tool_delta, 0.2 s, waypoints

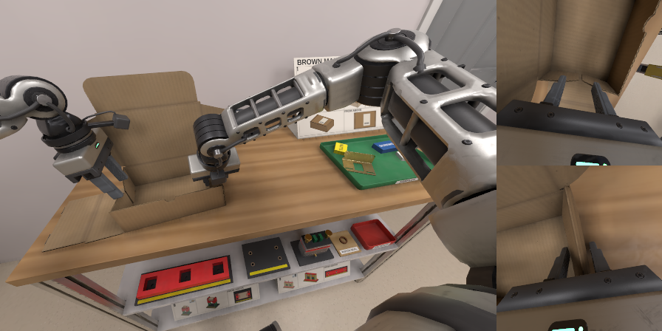R -93 353 359, -14 91 39, 95 1 32, 38. L -306 302 292, 13 99 6, 31 2 -95, 49. Base. Head -22 40. Camera 1234, 0 64 77, 100 0 0

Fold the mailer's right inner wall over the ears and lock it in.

R500519503499499500462 L497501513498499500501 B500500500 E500500
